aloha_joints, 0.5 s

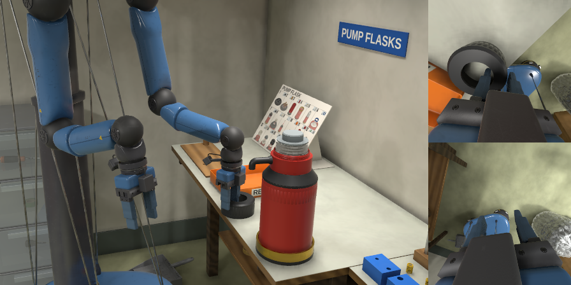R joints 15 -7 117 1 -101 -6, 412 -304 164, 17 -3 -99, -15 -99 0, 60. L joints -15 8 78 0 -86 0, 468 112 37, 0 0 -100, -26 -97 0, 36. Torso joints 737. Base. Camera 1029 -1181 735, -41 85 -33, 90 44 2
[-0.261, 0.141, 1.360, 0.002, -1.503, 0.003, 0.39, 0.270, -0.116, 2.041, 0.018, -1.756, -0.113, 0.64, 0.737, 0.000, 0.000, 0.000]

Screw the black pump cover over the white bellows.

[-0.263, 0.141, 1.411, 0.002, -1.555, 0.005, 0.00, 0.271, -0.116, 2.042, 0.018, -1.755, -0.113, 0.64, 0.737, 0.000, 0.000, 0.000]
